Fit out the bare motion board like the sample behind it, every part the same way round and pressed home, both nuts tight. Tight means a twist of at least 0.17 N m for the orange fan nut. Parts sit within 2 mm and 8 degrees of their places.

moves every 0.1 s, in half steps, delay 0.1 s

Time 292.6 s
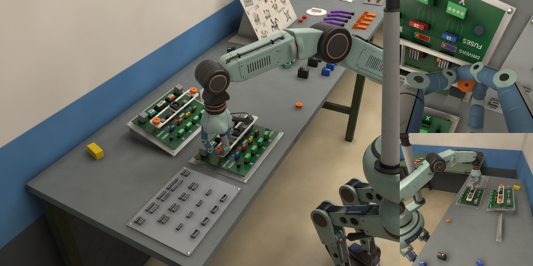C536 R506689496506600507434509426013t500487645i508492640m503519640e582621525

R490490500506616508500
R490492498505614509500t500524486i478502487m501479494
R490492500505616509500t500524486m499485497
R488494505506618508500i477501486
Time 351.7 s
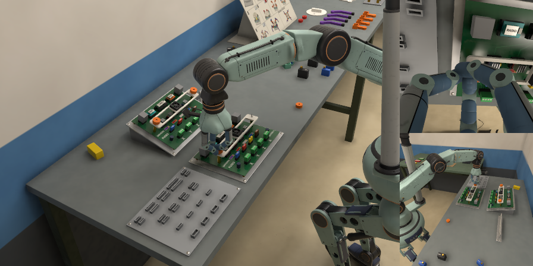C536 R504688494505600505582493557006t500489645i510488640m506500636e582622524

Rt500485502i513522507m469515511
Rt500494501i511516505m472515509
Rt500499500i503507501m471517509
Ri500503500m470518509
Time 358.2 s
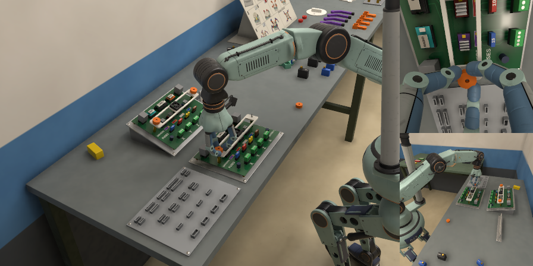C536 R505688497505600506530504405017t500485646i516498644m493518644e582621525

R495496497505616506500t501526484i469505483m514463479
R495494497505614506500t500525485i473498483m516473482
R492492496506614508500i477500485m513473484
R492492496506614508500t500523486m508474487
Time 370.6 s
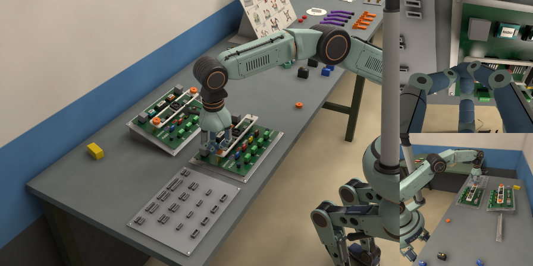C536 R504687495505600505582493558005t500487647i509489643m504498640e582621525

Rt500527483i469497479
Rt500518488i477501486m507494492
R505510512500500497500t500500496i495512498m487505503
Rt500487500i511521504m473513508
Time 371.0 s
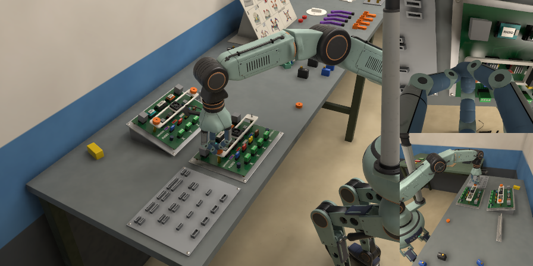C536 R504687495504600506582493557006t500488646i510488642m506499638e582621525

Rt500487501i514522505m472514509
Rt500489501i514522506m473515509
Ri511515504m474515509
Ri503507501m474516509
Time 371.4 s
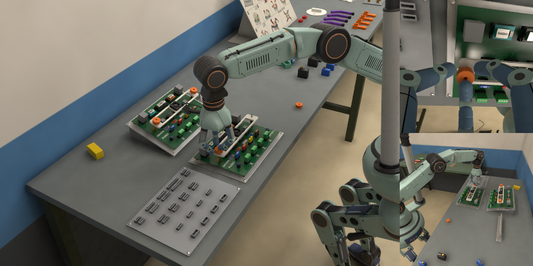C536 R504687497505600505582493557024t500475646i522510646m491504640e582621526

Ri499502500m473516509
Rm473516509
Rm474516509
Rm502499500
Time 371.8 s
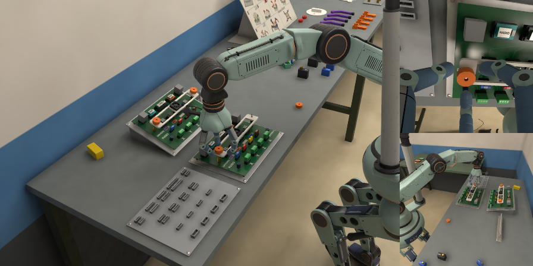C536 R505688497505600506582492557043t500474646i523514647m470517648e582621525

Rm513493497
Rm515492497
Rm509495498
hold
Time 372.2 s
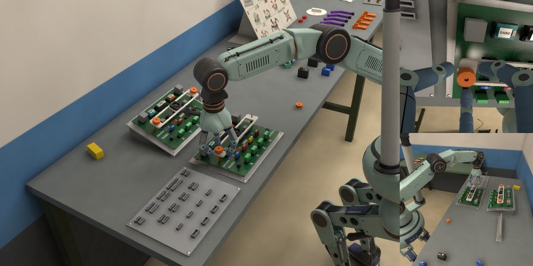C536 R505688496505600506582492557039t500474646i523513646m475515647e582621525

hold
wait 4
R500500500500498500500
R500500500500494500500
R500500500499484498500
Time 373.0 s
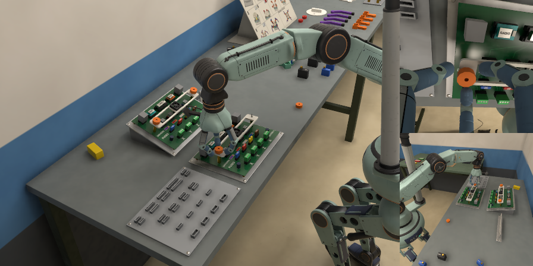C536 R505688496505600506581492557037t500474646i523513646m477513647e582621525

R500500500497446497500
R500502500496408495500
R500500500495390494500
R500500500492386494500
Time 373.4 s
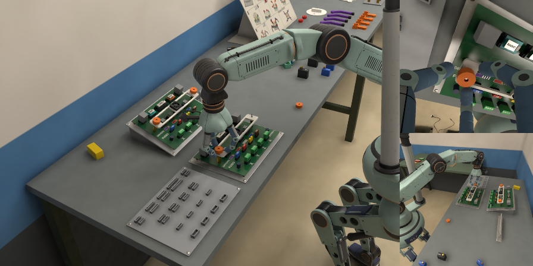C536 R505688496505600506553492584037t500474646i523513646m477513647e582622525

R500500500492386494500
R500500500493386495500
R500500500495386494500
R500500500495384494500
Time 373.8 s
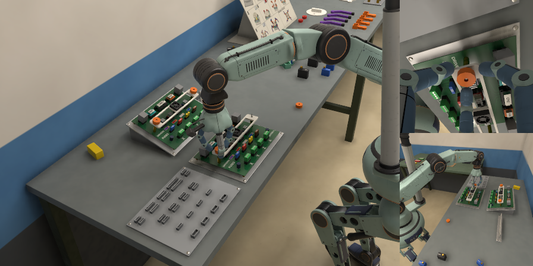C536 R505688496505600506470496595037t500474646i523513646m477513647e582621525

R500500500492384494500
R500498500492384494500
R500500500495384494500
R499500498495386494500
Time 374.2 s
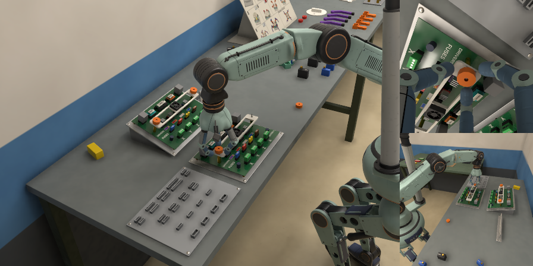C536 R505688496505600506408503538037t500474646i523513646m477513647e582621525

R500500500494386492500
R500500500494384492500
R500500500492384494500
R500500500493384495500
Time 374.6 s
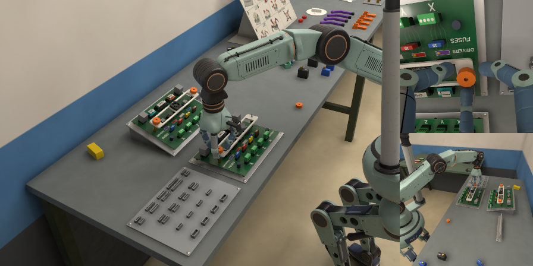C536 R505688496506600506411508454037t500474646i523513646m477513647e582622525

R500500500493386495500
R500500500495386494500
R500502500495384494500
R500500500494384492500
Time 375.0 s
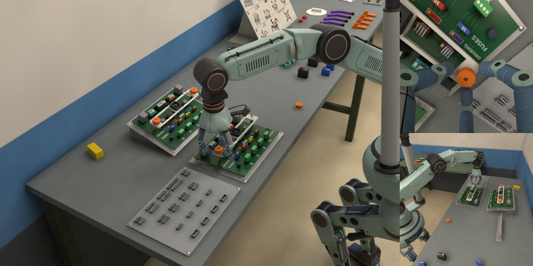C536 R505688496505600506468507406037t500474646i523513646m477513647e582622525

R500498500492386494500
R500500500493388495500
R500500500493386495500
R500500500495384494500
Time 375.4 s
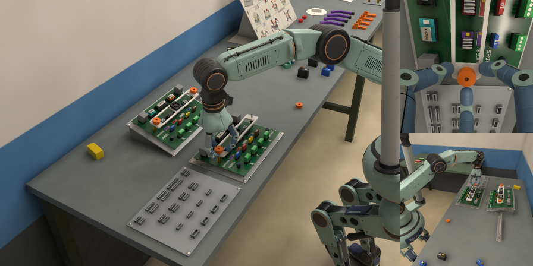C536 R505688496505600506560501420037t500474646i523513646m477513647e582622525

R500500500495384494500
R500500500493392495500
R500500500495434497500
R500500500499476498500
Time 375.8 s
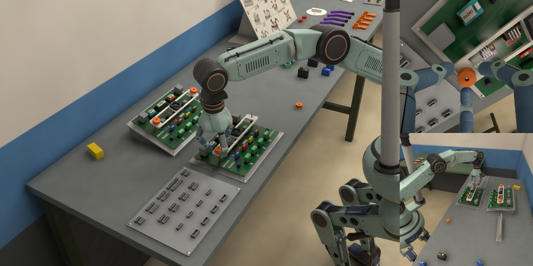C536 R505688496505600506599496483037t500474646i523513646m477513647e582622525

hold
hold
R500500500500502500500t500504500i496498500m504497500
hold
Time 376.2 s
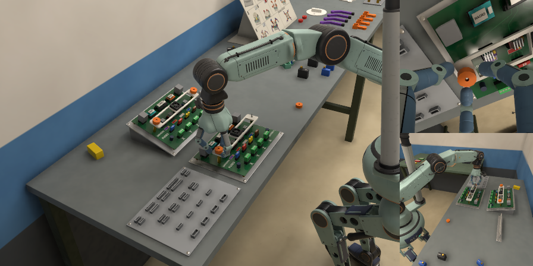C536 R505688496505600506600494504037t500474646i523513646m477513647e582622525

R500500500500504500500t500504500i496498500m504497500
R500498500500506500500t500504500i496497500m504498500
R500498500501510502500t500504500i496497500m504498500
R500500500501522502500t500504500i496497500m505498500
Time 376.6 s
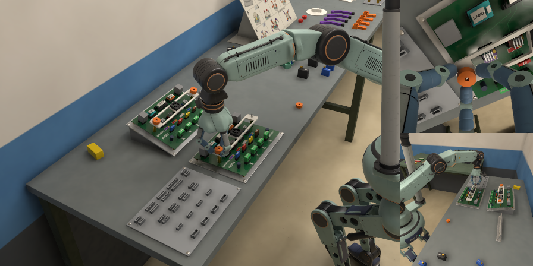C536 R505688496506600506600494501027t500478646i519511646m482510647e582622525

R500500500503556503500t500504500i496498500m505497500
R500500500504594505500t500499500i498500499m501499499
R500502500507612505500t500509496i486494493m512491493
R500502500507614505500t500519489i474488483m523484483
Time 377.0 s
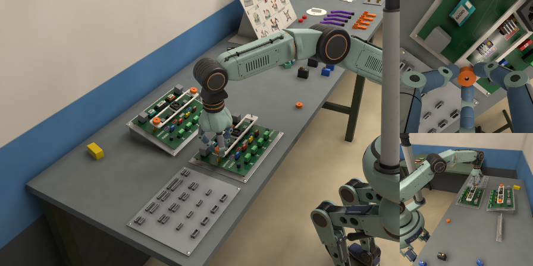C536 R505688496505600506595497470022t500481647i518508647m485511648e582621525

R500500500508612506500t500526485i468484476m530480476
R500500500508614506500i467487477m526478477
R500498500505616506500t500523486i466492478m523474478
R502496499505616506500i465497480m518470480
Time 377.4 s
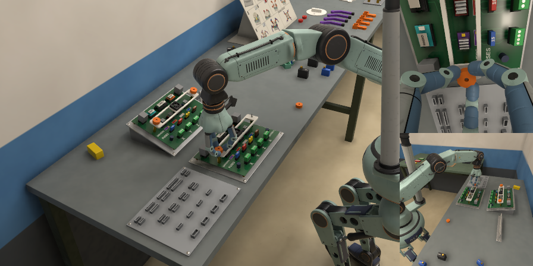C536 R504689496505600506530505405018t500483645i518499645m494516644e582622525

R499496498506614508500t500523486i466502481m514467480
R496496498507616505500t501524486i469505483m512464480
R493494501505616506500t501524486i473509487m508463482
R490492503506616508500t500522488i477499485m512476486
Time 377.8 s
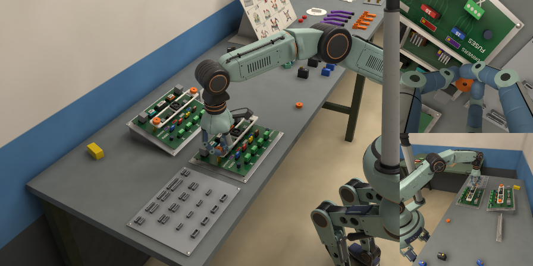C536 R506689496506600506447509415011t500485644i508492640m504515639e582621525

R487494503506614508500t500521488m504486494
R485496504506614508500t500521488i477500486m504487494
R487496506506614508500m504487494
R487498506506614508500t500522487i474501485m504488493
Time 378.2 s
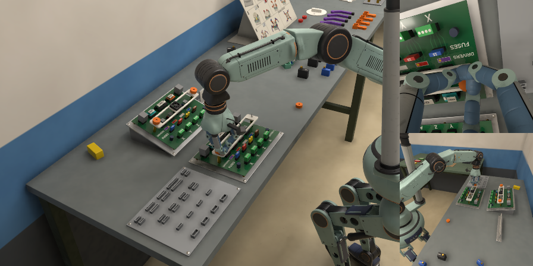C536 R506689496506600506401507486008t500489644i508489639m511503634e582621525

R487498506506616508500t500522487i472501484m505488492
R488498507506616508500t500523487i471501484m507488492
R488500505508616506500t500524486i470501483
R488502505508616506500t500525485m508487491
